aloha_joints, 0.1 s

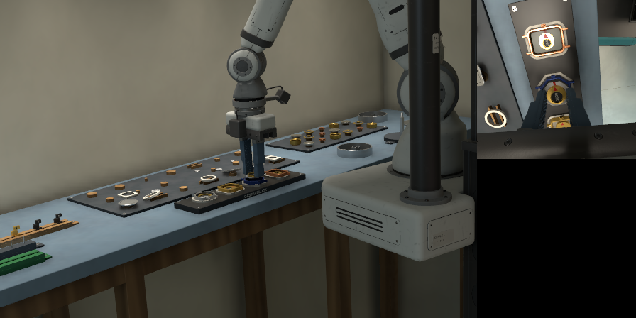R joints -42 17 135 0 28 -53, 327 242 37, 0 0 -100, -100 -10 0, 26. Torso joints 486. Camera -1034 1130 454, 82 -52 -23, -54 -84 -6
[-0.737, 0.302, 2.357, -0.002, 0.480, -0.931, 0.24, 0.486]

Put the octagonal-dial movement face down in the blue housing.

[-0.737, 0.313, 2.359, -0.002, 0.468, -0.930, 0.23, 0.486]
